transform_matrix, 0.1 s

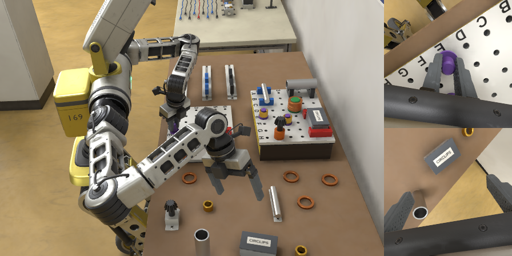R 378 -456 225, 28 -20 -94, 72 -61 34, 110. L 236 67 58, -13 17 -98, 80 61 0, 18. Base. Camera 230 -1144 976, 5 79 -61, 99 -11 -6
right matrix: 0.640 0.716 0.279 0.378 0.768 -0.607 -0.202 -0.456 0.025 0.344 -0.939 0.225; gripper: 0.110
left matrix: -0.592 0.796 -0.126 0.236 0.778 0.605 0.169 0.067 0.211 0.002 -0.978 0.058; gripper: 0.018
base: 0.000 0.000 0.000

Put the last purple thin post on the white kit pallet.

right matrix: 0.640 0.716 0.279 0.378 0.768 -0.607 -0.203 -0.456 0.024 0.344 -0.939 0.225
left matrix: -0.592 0.796 -0.125 0.236 0.778 0.605 0.168 0.068 0.210 0.002 -0.978 0.048; gripper: 0.000
